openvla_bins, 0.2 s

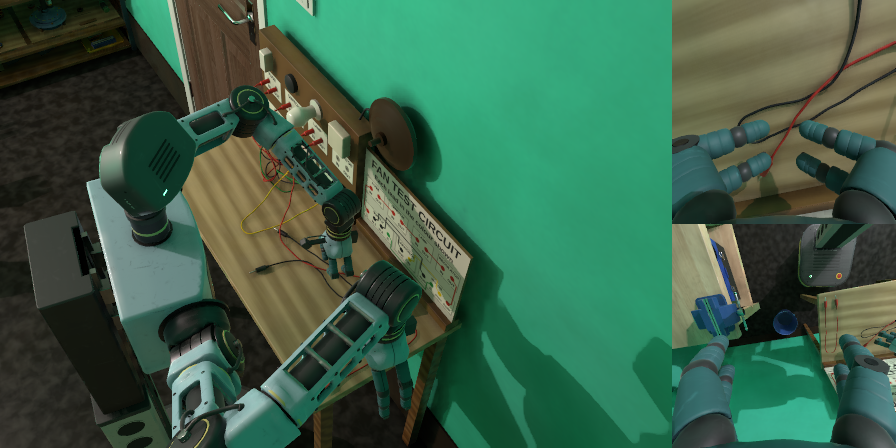R 65 231 1036, -2 63 77, -39 -72 58, 112, tips 19 -66 131, 19 66 131, -19 66 131, -19 -66 131. L -4 107 1639, -7 66 75, -26 -74 62, 25, tips 19 21 109, 19 -20 109, -19 -20 109, -19 20 109. Base. Camera 1382, 2 -63 -77

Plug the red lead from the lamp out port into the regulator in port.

128 128 128 128 128 128 255 128 128 128 128 128 128 128 128 128 128 128 128 145 128 135 126 163 173 56 128 128 128 128 128 128 128 128 128 128 128 128 128 128 128
